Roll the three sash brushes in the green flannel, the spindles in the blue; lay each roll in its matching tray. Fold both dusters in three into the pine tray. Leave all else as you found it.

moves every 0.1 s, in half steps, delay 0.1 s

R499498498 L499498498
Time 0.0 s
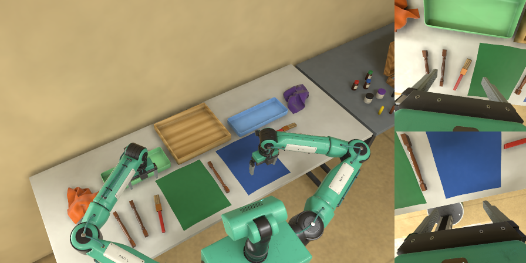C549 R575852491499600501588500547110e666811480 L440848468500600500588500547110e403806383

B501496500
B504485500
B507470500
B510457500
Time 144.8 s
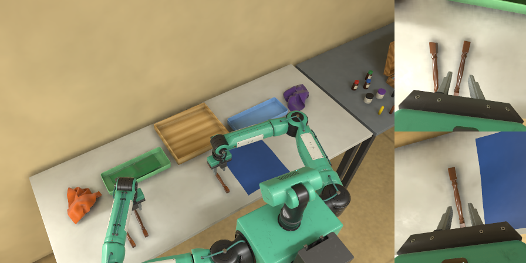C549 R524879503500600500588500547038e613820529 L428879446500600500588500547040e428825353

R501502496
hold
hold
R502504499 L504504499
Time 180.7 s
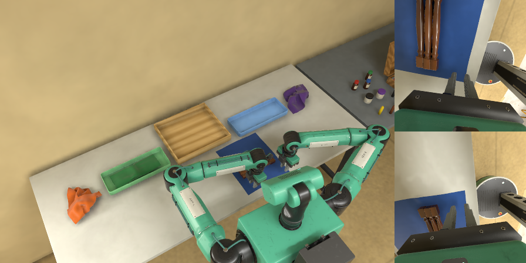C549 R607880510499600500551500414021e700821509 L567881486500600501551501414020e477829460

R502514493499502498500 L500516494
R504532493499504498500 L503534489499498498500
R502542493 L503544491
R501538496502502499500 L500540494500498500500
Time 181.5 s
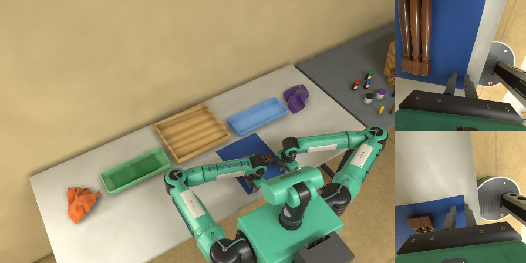C549 R608890509501600500549500413021e700825509 L567891484500600500552500415020e477835459

hold
L499500498
R499500498 L499502498
R499502498
R499504498
R499504498500500500497
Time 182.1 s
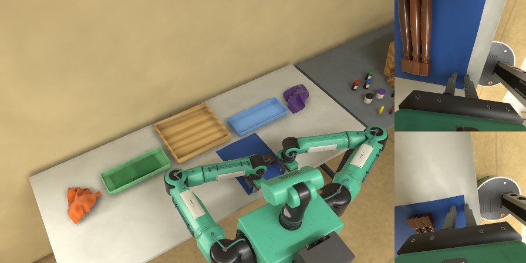C549 R608890509500600501549500413020e700825509 L567891484500600500552500415020e477835459

R499504498500500500494 L499504498500500500495
R498504501
R498502501499500498495 L498504501500500500491
R497502503 L495504504
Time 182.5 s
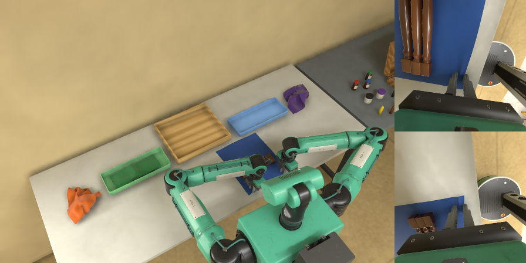C549 R608890510500600501549501413009e699825509 L567891484500600500552500415010e477835459

R497502503499500498497 L495502504500500500497
R497502503 L495502504
R497502503500500500495 L495502504500500500495
R497502503 L495504506
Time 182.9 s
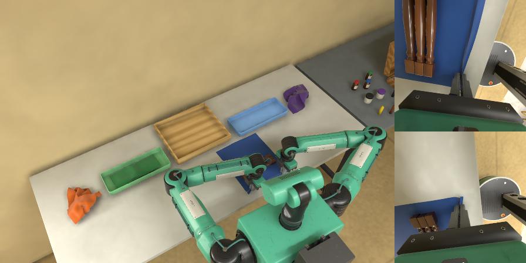C549 R607890511501600500549500413002e699825510 L566891486500600500552500415002e477835459

R497502503 L495504504
L496502501
hold
R500504500
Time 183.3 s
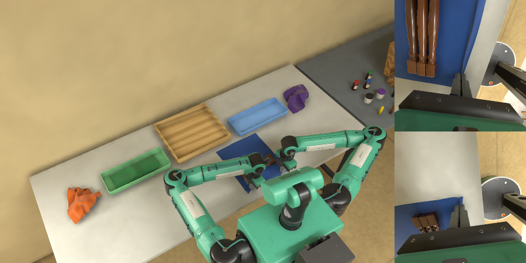C549 R606890511501600500549500413002e698825510 L566891486500600500552500415002e477835459

L498504499
hold
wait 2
R501496502 L498496501
R499488504500498500500 L497488503
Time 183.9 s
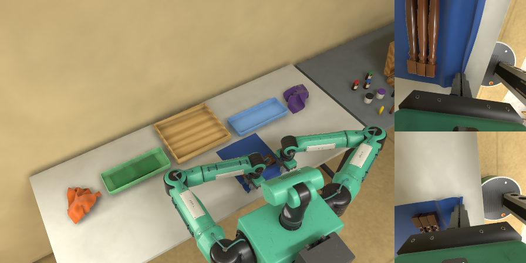C549 R607890512501600500549500413002e698825510 L566891486500600500552500415002e477835459

R498476507498496501500 L498478507
R497468509 L497470509500500500500
R493468512500498500500 L493468512
R490470516 L490470516
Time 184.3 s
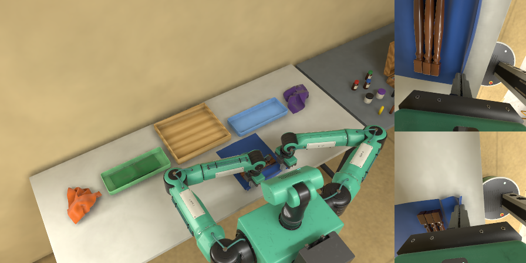C549 R606884514500600499551499414002e698823511 L565885489500600500552500415002e477832459

R487472519 L487472519
R487474519 L487472519
R486478521 L485476519
R484480524 L484480522
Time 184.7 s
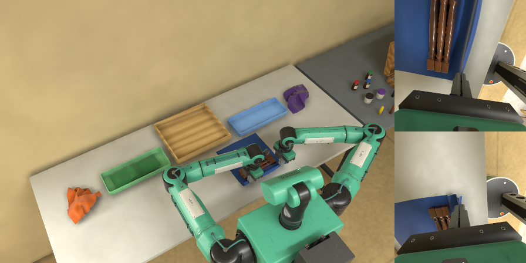C549 R604880518500600499551499414002e695822512 L563880493500600500552500415002e476829459

R483484526 L482484524
R483488526 L483488526
R483492526 L481494527
R481498527 L481498527
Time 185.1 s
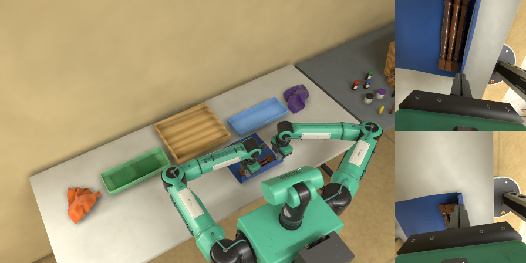C549 R600877525500600499551499414002e692821515 L559878499500600500552500415002e475828458

R483504526 L483504526
R483510526502500499500 L483510526
R485514526 L484516524
R484518524 L484518522
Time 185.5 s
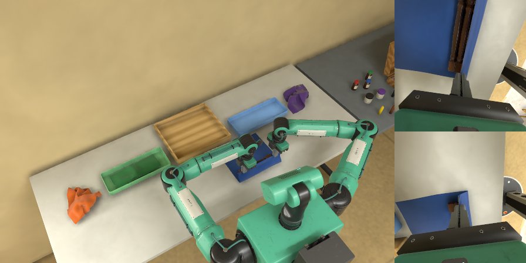C549 R596878530500600500551499414002e688822518 L556879505500600500552500415002e475829458

R486520521 L485520519
R488522516 L487522519
R491518513 L490520514
R494514508 L492514509
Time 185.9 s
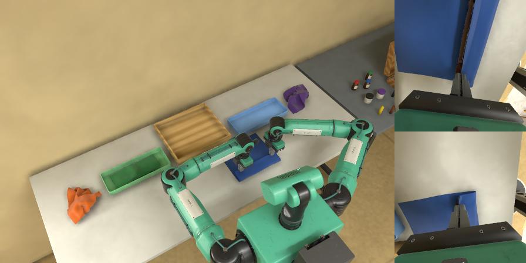C549 R594883535500600500551499414002e685824519 L553884509500600500552499415002e475831458

R497506503 L496506501
hold
hold
hold
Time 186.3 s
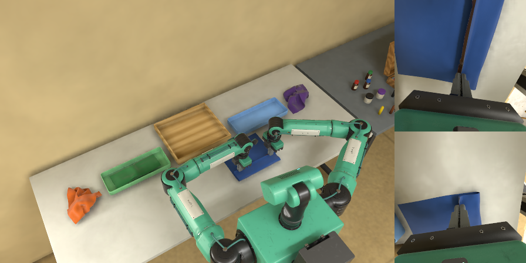C549 R593885536500600500551500414002e684824520 L552886510500600500552500415002e475832458

R499498498500500500510 L499498498500500500510
R499498498500500500508 L499498498500500500508
hold
R499498496
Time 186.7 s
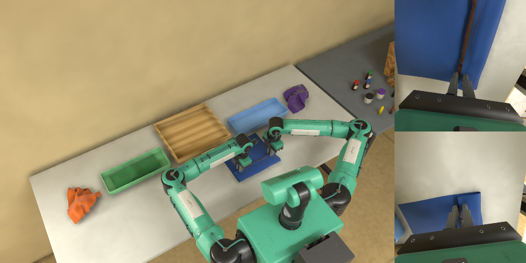C549 R593885536500600500551500414009e684824520 L552886510500600500552500415009e475832458

hold
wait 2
R498498501 L498498501
R497498503 L497498503
R494498506 L494498506
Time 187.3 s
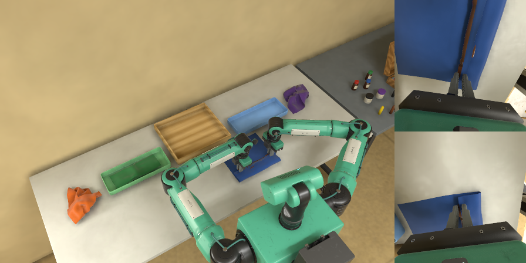C549 R593885536500600500551500414009e684824520 L552886511500600500552500415009e475832458

R492498509 L492498509500502500500
R490496509e487494506 L492498509e502504501
R490496509 L492498509e506496505
R492496509 L492498509
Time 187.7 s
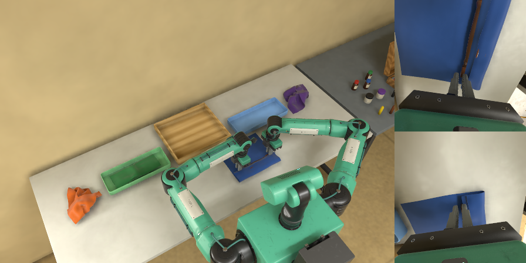C549 R591885538500600499551499414009e682823521 L551886513500600499551499414009e475831458

R492498509 L493498511
R492498509 L494498508
L495498504
R498496501
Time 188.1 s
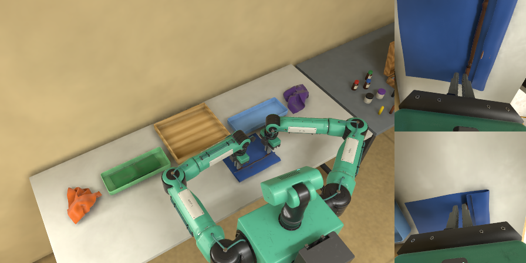C549 R590885541500600499551499414009e680824522 L549886515500600500551500414009e475831458

hold
L499498498
hold
R498498501 L498496501
R493492511 L493490511
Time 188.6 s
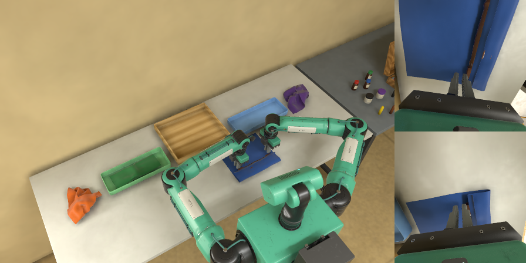C549 R590884541500600500551500414009e680824522 L549885515500600500551500414009e475831458

R487484525500498500503 L484482524500500500503
R476478543 L475480541
R467480556502500499506 L467480556500500500503
R461488564e446494523 L463488564
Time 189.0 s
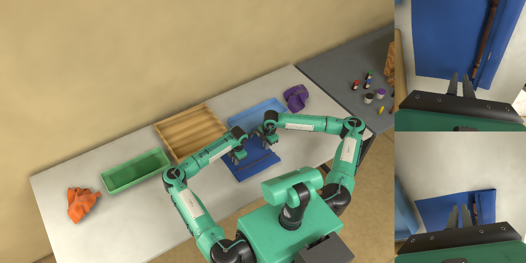C549 R586881548500600499552499414009e674823524 L546882522500600499551499414016e477829460

R459494565502500499509e443492519 L463496564502502501503
R457498565 L462500562
R460500562 L464502559e527502513
R466496552 L470496551e527490513
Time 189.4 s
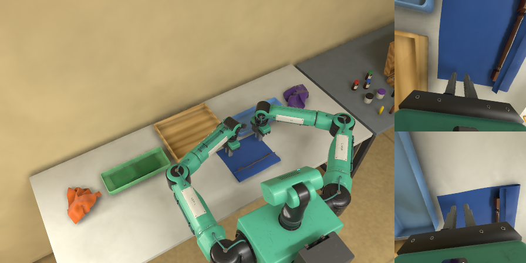C549 R576881564500600499552499414018e662821528 L537882538500600500551500414018e482828462

R477498534 L479500534
R486498517 L488498516
hold
hold
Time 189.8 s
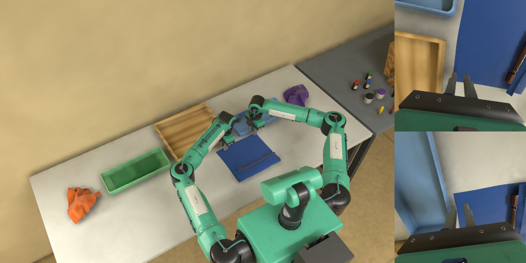C549 R573881569500600500552499414018e657822529 L534882543500600500551500414018e485827463

hold
hold
hold
R499514498500502500503 L496516501499500498503
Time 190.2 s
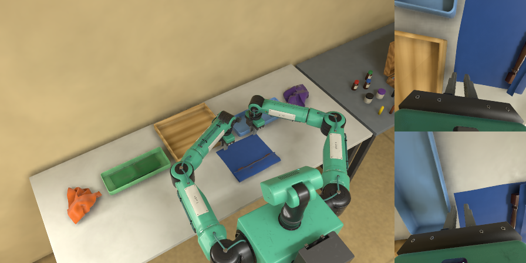C549 R573881569500600500552500414018e657822529 L534882543499600500551501414018e484827463

R500532500 L493532504
R500540500 L493540504
R499536498502500501500 L497538503500498500500
R499522496 L499524498
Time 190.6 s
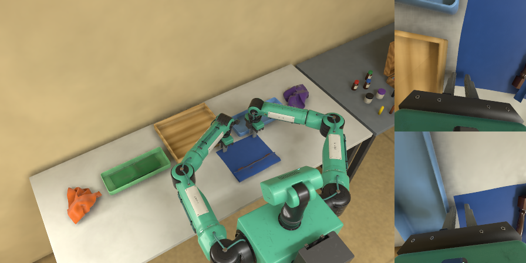C549 R573889569500600500551500414021e657825530 L533890545500600500551499414021e485832464

hold
L499498496
hold
R499498498500500500497 L499498498
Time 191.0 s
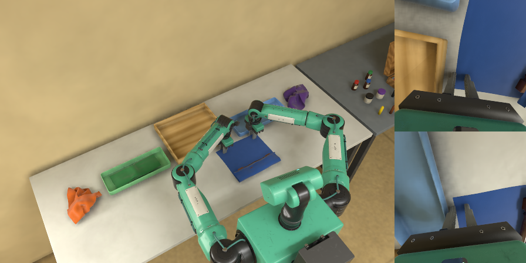C549 R573890569500600501551501414021e657826529 L533891544500600500551500414021e485833464

L499498498500500500497
L499500498500500500496
R499500498 L499502498500500500503
R499502498 L501504496
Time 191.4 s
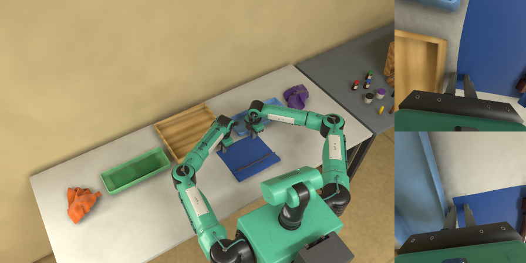C549 R573890569500600501551501414018e657826529 L533891545500600500551500414021e486833464

hold
R499502498500500500503
R499504498 L499504498
R501504498500500500494 L499504496500500500494
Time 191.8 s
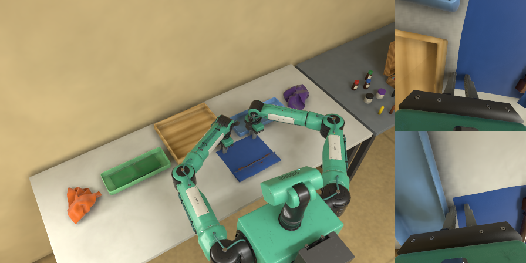C549 R573890569499600500551501414019e657826529 L533891544500600500551500414021e486833464

R503504495 L500504494
R502504493499500498495 L502504493500500500495
R503502491 L504504493
R503504491500500500497 L501504491500500500497
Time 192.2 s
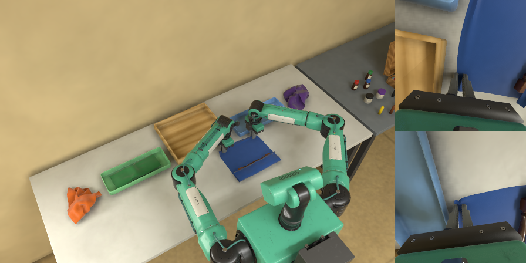C549 R573890569500600500551500414010e658826529 L533891544500600500552500414011e485833463

R504504493 L501504491
R504502493500500500495 L501504491500500500495
R504504493 L503504491
R502504493
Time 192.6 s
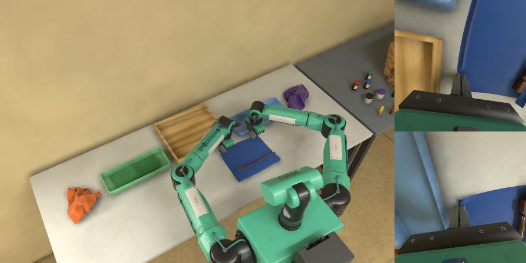C549 R574890568499600500551501414002e659826529 L534891543500600500552500414002e485833463

R503504495
hold
hold
R501502498
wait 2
R503494495 L500496494
R504484493 L501486489
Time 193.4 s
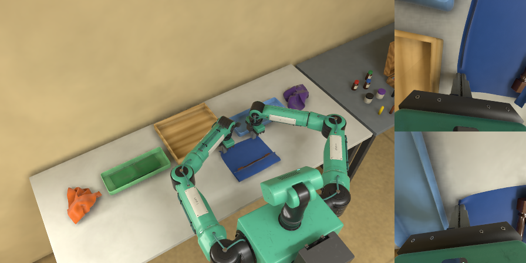C549 R574890567499600500551500414002e659826529 L534891542500600500552500414002e484833463

R507470489 L504472486500502500500
R508460485501500498500 L505460484
R509458481 L507456481
R509460481 L509458481
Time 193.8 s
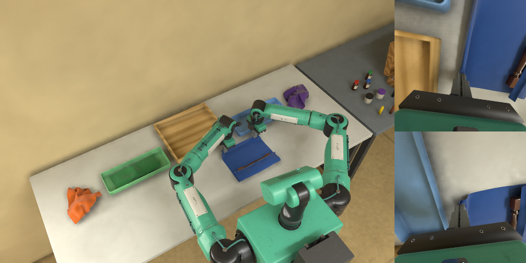C549 R576883565500600501551500414002e662823528 L535884540500600500551500414002e482830462

R510462478 L510462478
R512464478 L511464476
R511464476 L511464476
R511462474 L511464476
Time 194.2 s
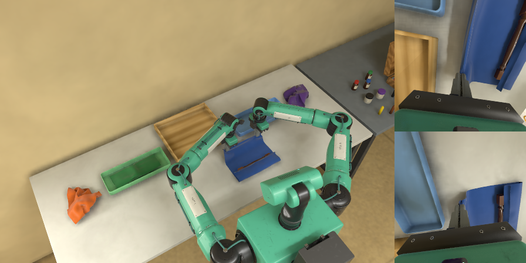C549 R578875560500600501551500414002e665820527 L538876535500600500551500414002e481827461

R513464473 L513464473e496480499
R513464475 L513464473e498478499
R515468473 L515468473
R516472470 L515472468
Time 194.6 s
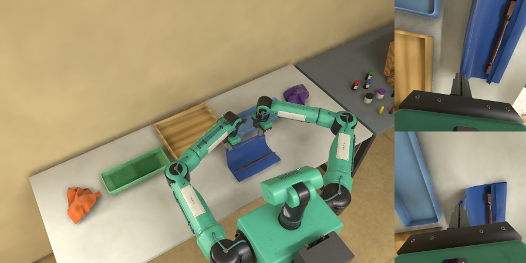C549 R581868555500600501551500414002e669817526 L541869530500600500551500414002e479822461

R517476466 L517478466
R518478463 L519478465
R520482463 L520482463
R520484463498500501500 L520484463
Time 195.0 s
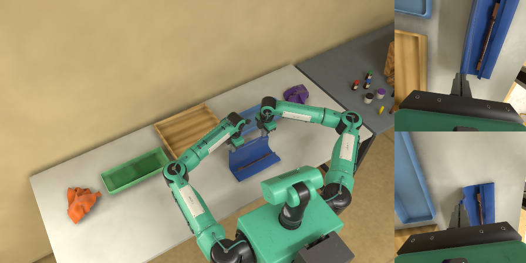C549 R585864549501600501551500414002e675815524 L544865524500600500551500414002e477821460

R520484463 L520484463
R518484463 L518484463
R515486468 L515486468e497490497
R510490478e511498495 L510490478
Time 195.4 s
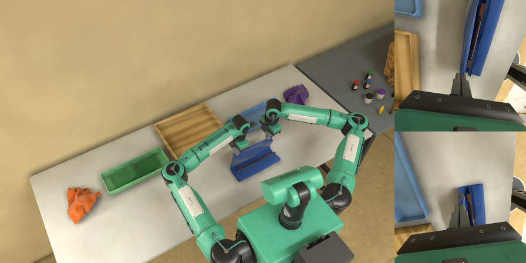C549 R589861542500600500551500414002e679816522 L549862517500600500551500414002e476819459

R505494488e503490497 L505494488
Re498494501
hold
hold
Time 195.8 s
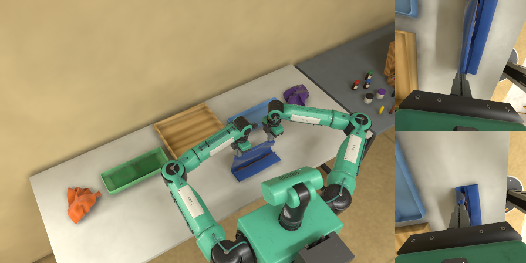C549 R590860540500600500551500414002e680815521 L550862515500600500551500414002e476818459

hold
R503500491 L503500489
R509500481 L509502481
R515502473 L515504473
